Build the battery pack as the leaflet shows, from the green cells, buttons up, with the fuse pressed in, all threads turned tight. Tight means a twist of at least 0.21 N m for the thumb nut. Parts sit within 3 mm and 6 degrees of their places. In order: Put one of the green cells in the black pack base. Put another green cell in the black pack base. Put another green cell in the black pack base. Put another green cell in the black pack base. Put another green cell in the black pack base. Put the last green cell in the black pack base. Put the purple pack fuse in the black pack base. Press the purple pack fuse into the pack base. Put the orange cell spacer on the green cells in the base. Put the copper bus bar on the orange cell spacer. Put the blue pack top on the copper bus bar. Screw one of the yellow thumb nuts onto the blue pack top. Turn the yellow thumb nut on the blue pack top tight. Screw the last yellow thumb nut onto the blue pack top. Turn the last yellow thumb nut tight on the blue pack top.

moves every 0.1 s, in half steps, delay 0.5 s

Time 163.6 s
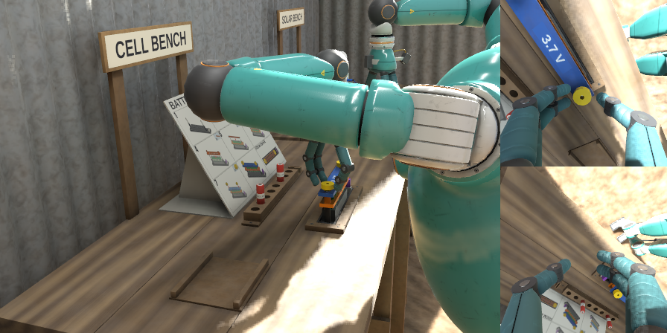C518 R581569580500600500536500407038t500472645i512527646m488527646e656514582 L537591502500600501566501425037t500528645i512473647m488473646e485531448

L499500502500396500500
L499500502501396498500
L499500502503396499500
L499500502500396500500e505482503
L499500502500396500500
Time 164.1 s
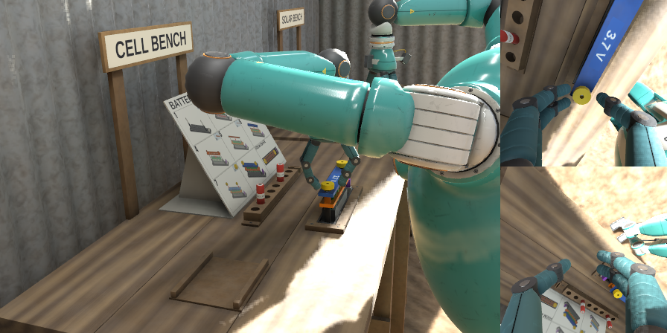C518 R581569580500600500536500407038t500472645i512527646m488527646e656514582 L537591502499600501599501514037t500528645i512473647m488473646e486528449

L497498501500394500500
L498500499501394498500
L497500501501396498500
L497500501500396500500e502482497
L498500499500396500500
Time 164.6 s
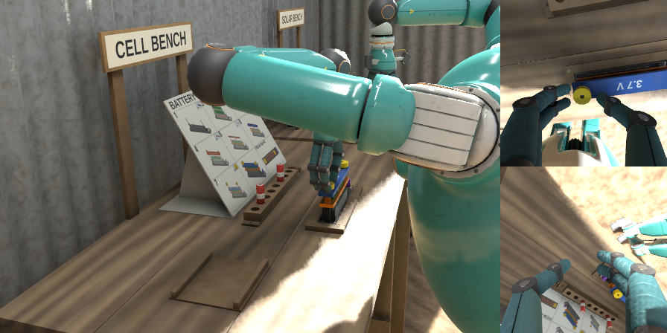C518 R581569580500600500536500407038t500472645i512527646m488527646e656514582 L537591503498600500544501590037t500528645i512473647m488473646e487525450

L498500499501396498500
L498502499501396498500
L498502499500396500500
L501502498500396500500e505480499
L501502498500394500500
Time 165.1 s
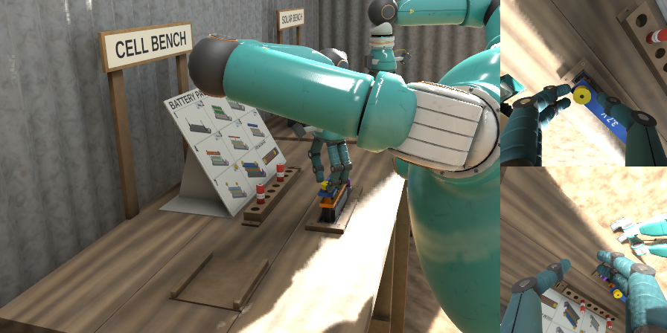C518 R581569580500600500536500407038t500472645i512527646m488527646e656514582 L536591503499600499450500586037t500528645i512473647m488473646e487522450

L501502498501394498500
L499502497501420498500
L498500499500462500500
hold
hold
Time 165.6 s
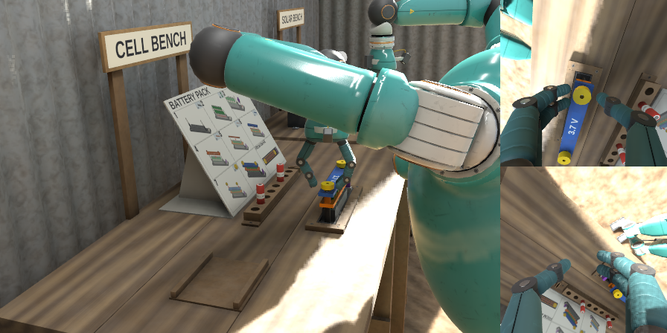C518 R581569580500600500536500407038t500472645i512527646m488527646e656514582 L536591502500600499400500506037t500528645i512473647m488473646e488518449

L500500500500500500500
hold
Lt500493500i500508500m500508500
Lt500489500i500512500m500512500
Lt500489500i500511500m500511500
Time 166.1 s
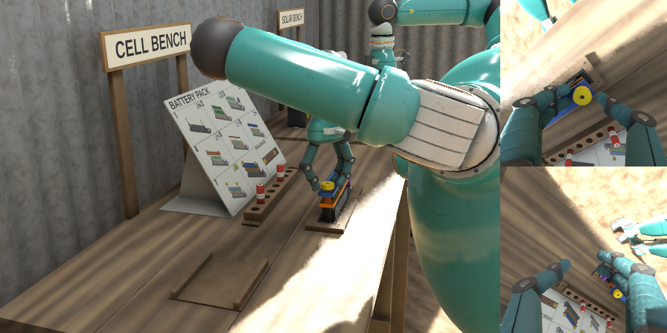C518 R581569580500600500536500407038t500472645i512527646m488527646e656514582 L536592502501600499413500451037t500528645i512473647m488473646e489516448

Lt500496499i500504499m500504499
Lt500491496i500508496m500506497
Lt500488494i500511495m500508496
L500500500500524500500i500510496
L500498500500564500500t500487495i500512496m500509497
L499498502500594500500t500488496
L501498503499604502500e496510502
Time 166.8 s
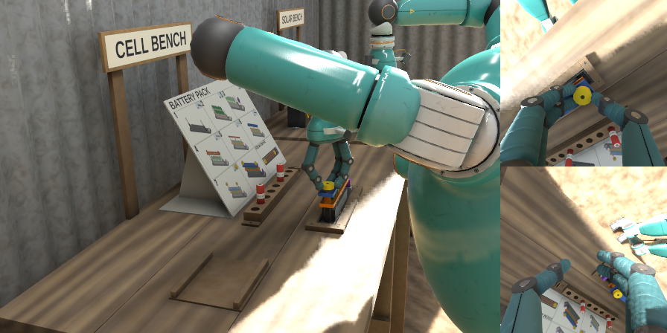C518 R581569580500600500536500407038t500472645i512527646m488527646e656514582 L536591502501600499413500451020t500519645i512481647m488482646e489516448

L501498503499604502500
L501498503499604502500
L502498501500604500500
L502500501500604500500e497508501
L502498501500604500500
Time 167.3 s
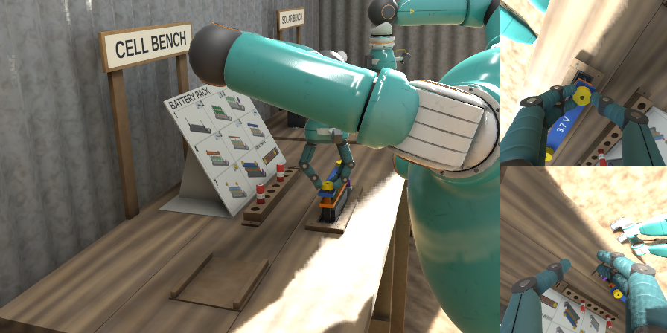C518 R581569580500600500536500407038t500472645i512527646m488527646e656514582 L536592502501600499400501501017t500517644i512482646m488484645e488518448

L502498501499606502500
L502500501499606502500
L502500501500604500500
L501498498500604500500e498506496
L501498498500604500500
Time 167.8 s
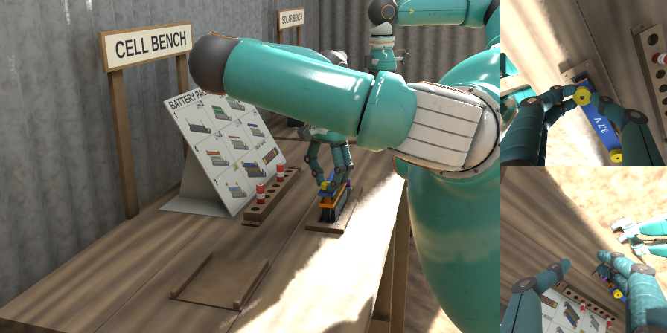C518 R581569580500600500536500407038t500472645i512527646m488527646e656514582 L537592503499600499444500583017t500517644i512482646m488484646e487521449

L503500499499604502500
L501500498499604502500
L500498500500604500500
L501498498500604500500e498506496
L501498498499606502500
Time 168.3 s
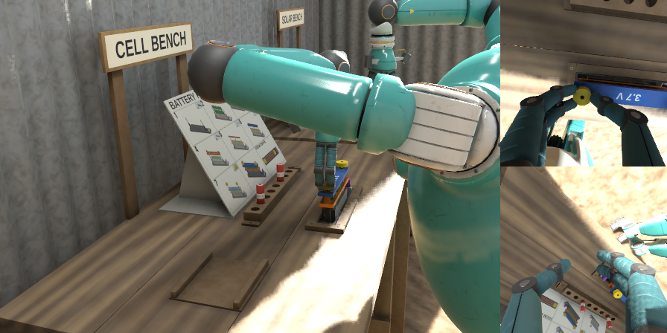C518 R581569580500600500536500407038t500472645i512527646m488527646e656514582 L537592503498600500539501592017t500517645i512482646m488484646e487525450

L498498499499606502500
L498498499500604500500
L498498499500604500500
L498498499499604502500e500504500
L498498499499604502500
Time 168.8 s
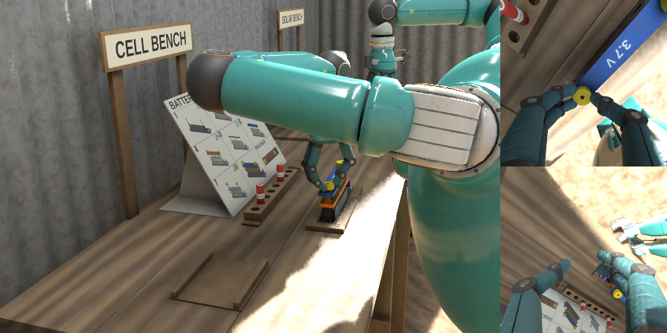C518 R581569580500600500536500407038t500472645i512527646m488527646e656514582 L537592502499600501598501520017t500517645i512482646m488484646e486528449

L498498499500604500500
L498500499500604500500
L498498499499604502500
L498498499499606502500e500504500
L499498502500606500500
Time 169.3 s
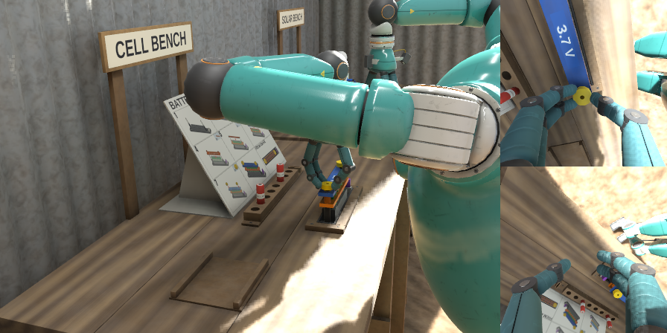C518 R581569580500600500536500407038t500472645i512527646m488527646e656514582 L537592502500600501571501429017t500517645i512482646m488484646e485531448

L499498502500604500500
L500498500500580500500
L500498500500540500500
hold
hold
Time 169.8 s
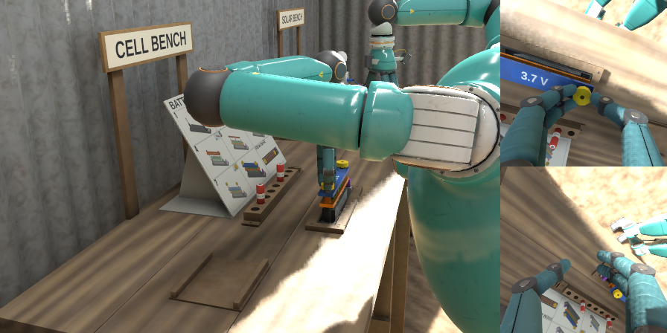C518 R581569580500600500536500407038t500472645i512527646m488527646e656513582 L537592502501600500480500402017t500517645i512482646m488484646e485534448

Lt500490496i500508498m500506498
Lt500497499i500503499m500502499
Lt500501500i500499500m500499500
Lt500502500i500498500m500498500
Lt500503500i500497500m500497500
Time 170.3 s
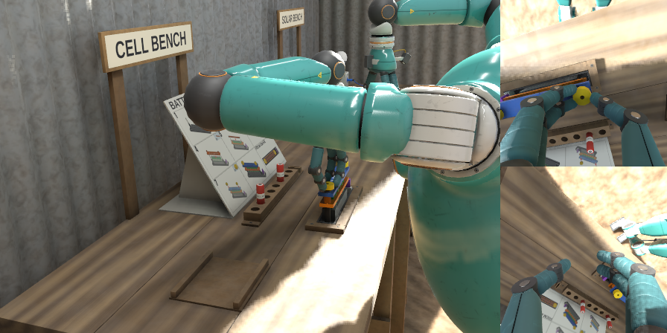C518 R581569580500600500536500407038t500472645i512527646m488527646e656513582 L536592502501600500438501421017t500517645i512482646m488484646e485535448

Lt500504500i500496500m500496500
Lt500507500i500493500m500493500
Li500495500m500493500
Lt500505500
hold
L500500500500494500500i500499500
L501500498500456500500
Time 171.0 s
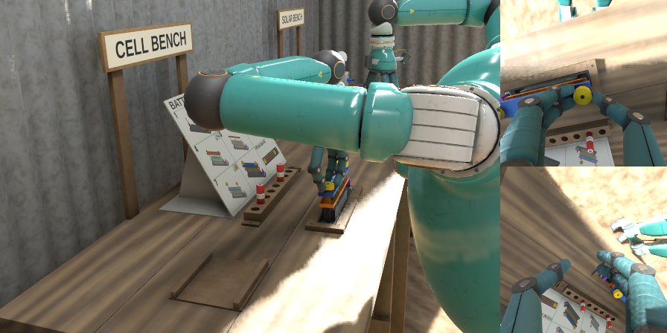C518 R581569580500600500536500407038t500472645i512527646m488527646e656513582 L536591502501600500439501421026t500522645i512478646m488480646e485535448

L501500498500418500500e501486498
L501498498500400500500m500500501
L501498498500396500500
L502498501501394498500
L502498501501396498500
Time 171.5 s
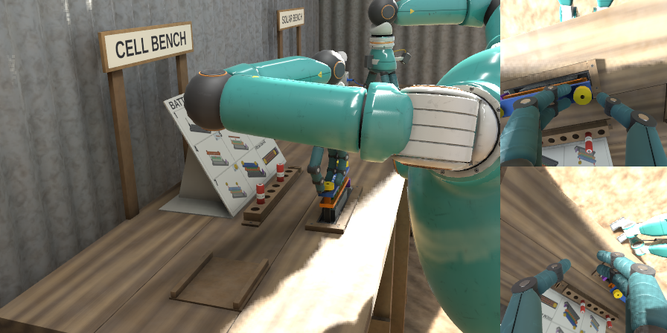C518 R581569580500600500536500407038t500472645i512527646m488527646e656513582 L536591502501600500443501418037t500528645i512474647m488473646e485535448

L502498501500396500500e502484501
L502498501500396500500
L502498501500396500500
L502500501501394498500
L501502503503394499500e503484502
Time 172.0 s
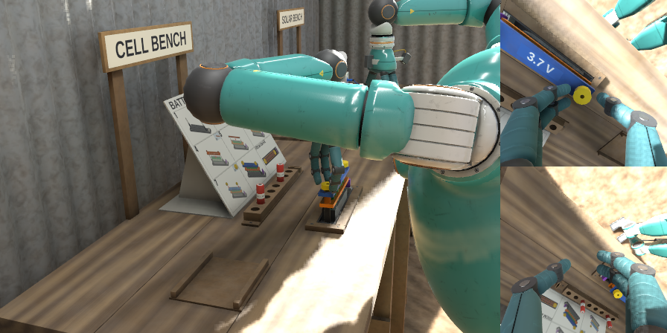C518 R581569580500600500536500407038t500472645i512527646m488527646e656513582 L537591502501600501534501406038t500528645i512473647m488473647e485533448

L501500503500396500500
L499498502500396500500
L499500502501396498500
L499502502501396498500
L499500502500396500500e503482502
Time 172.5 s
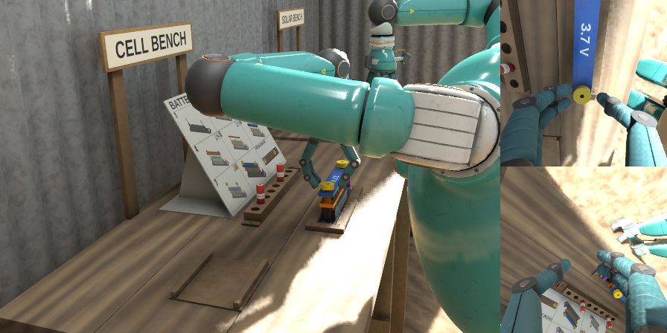C518 R581569580500600500536500407038t500472645i512527646m488527646e656513582 L537591502500600502597501476038t500528645i512473647m488473647e485530448

L499500502500396500500
L499500502500394500500
L500500500501394498500
L498500499501396498500
L497500501500396500500e503486499
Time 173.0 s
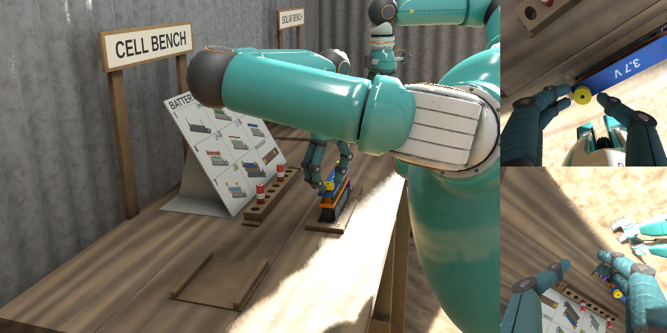C518 R581569580500600500536500407038t500472645i512527646m488527646e656513582 L537591503499600501574501567038t500528645i512473647m488473647e486527449

L497500501500396500500
L498500499500396500500
L498502499501396498500e504486498
L498502499503396499500
L498502499502396501500
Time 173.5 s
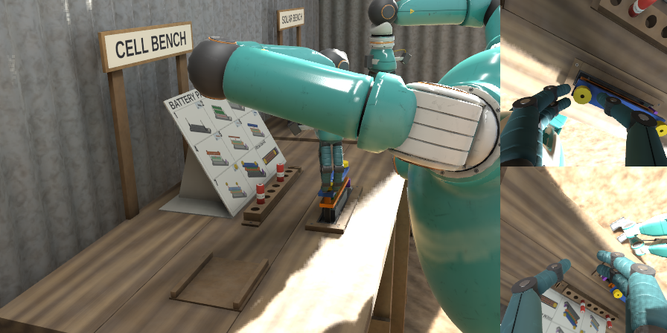C518 R581569580500600500536500407038t500472645i512527646m488527646e656514582 L537591503499600499485501599038t500528645i512473647m488473647e487523449

L499502497500396500500
L501502498501396498500e505484499
L501502498501394498500
L499502497501402498500
L498502499501440498500
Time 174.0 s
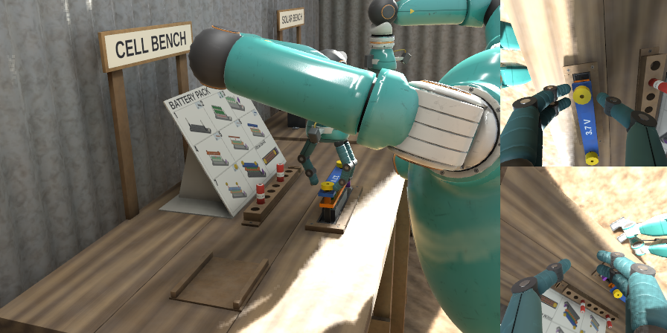C518 R581569580500600500536500407038t500472645i512527646m488527646e656513582 L536591503499600499410500543038t500528645i512473647m488473647e488519449

L500500500500478500500
hold
hold
hold
hold
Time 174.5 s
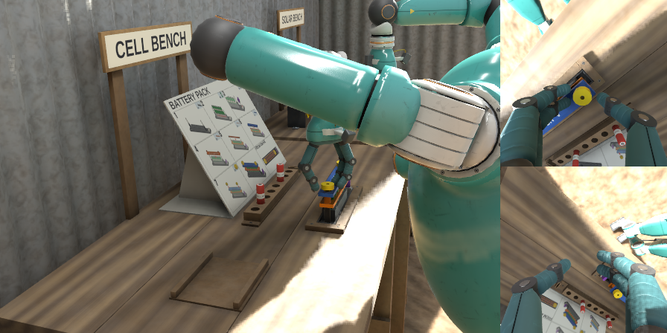C518 R581569580500600500536500407038t500472645i512527646m488527646e656513582 L536592502501600500411500454038t500528645i512473647m488473647e489516448

hold
L500502500
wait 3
Lt500493501i500508500m500509500
Lt500489501i500512500m500512500
Lt500489500i500511500m500508499
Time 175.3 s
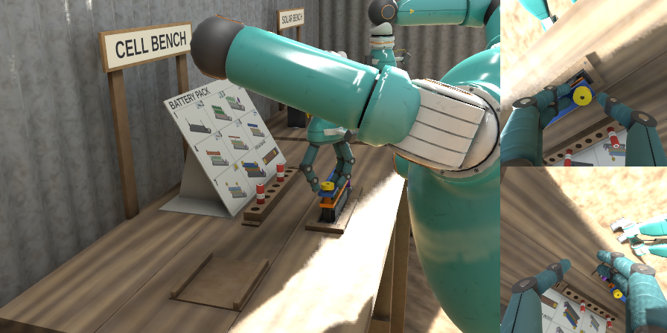C518 R581569580500600500536500407038t500472645i512527646m488527646e656513582 L536592502501600500413500450038t500528645i512473647m488473647e489515448

Lt500494500i500505500m500506500
Lt500496498i500503498m500504498
Lt500488495i500509496m500511496
Lt500480491i500515494m500516493
Lt500479490i500516494m500517493
L500500500500524500500
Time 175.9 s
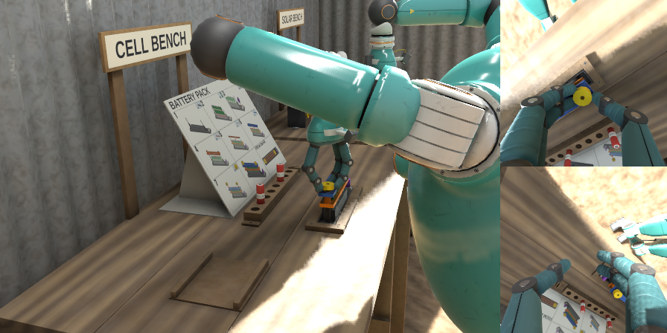C518 R581569580500600500536500407038t500472645i512527646m488527646e656513582 L536592502501600499413500450019t500519645i512482646m488483647e489516448

L500498500500566500500m500517494
L499498502499594502500e498510503
L499500502499602502500t500480491
L501498503499604502500
L501498503499606502500
L502498501499606502500e500508504
L500498500499604502500
L502498501499604502500
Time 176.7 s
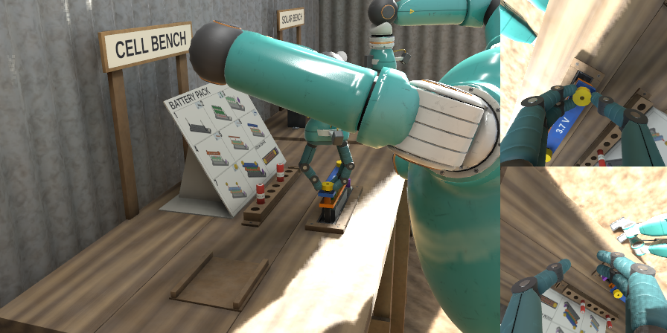C518 R581569580500600500536500407038t500472645i512527646m488527646e656514582 L536592502500600499400500499018t500518645i512483646m488483646e488517448

L502498501500604500500
L500498500500606500500e498508499
L500500500499606502500
L503500499499604502500
L503498499500604500500
